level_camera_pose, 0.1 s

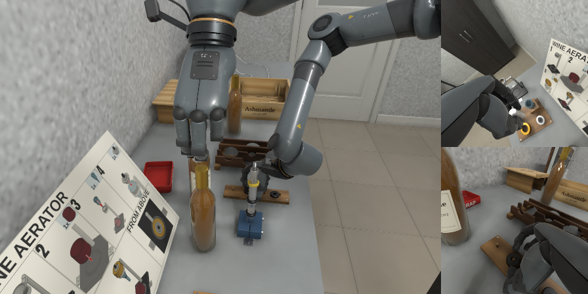R 87 604 693, -42 90 -13, -24 3 97, 18, tips 18 22 108, 26 69 110, 6 45 64, -14 43 57. L -33 241 382, 2 98 17, 12 -17 98, 11, tips 16 -33 123, 25 -60 125, 6 -60 124, -14 -43 56. Camera 616, 0 54 84, 100 -1 0
R522651423458590487476503597018t500500500i500500500m500500500r500500500 L492560346502598517512483598011t500500500i500500500m500500500r500500500

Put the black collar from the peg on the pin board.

R522651423458590487476503597028t500492500i501505500m500498508r500497507 L492560346502598517512483598000t502490497i499509497m500503499
